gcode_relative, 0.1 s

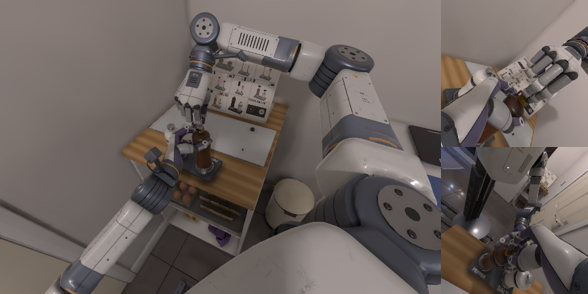R 469 -243 1083, 0 1 -100, -53 85 1, 9, tips 15 35 125, 23 59 125, 6 59 125, -10 40 66, -21 39 59. L 468 -245 1034, -3 -100 -9, -100 3 -1, 41, tips 16 -16 124, 24 -69 125, 7 -74 125, -10 -43 56, -22 -41 51. Base. Head -37 47. Camera 113 -47 1413, 55 -41 -73, -60 -80 0

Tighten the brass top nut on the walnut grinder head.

T1 G91 G1 X-0.2 Y0.1 Z-4.8 A0.1 B0.1 C-3.3 S9.0
T2 G91 G1 X0.0 Y0.0 Z0.0 A0.0 B0.0 C0.0 S26.1
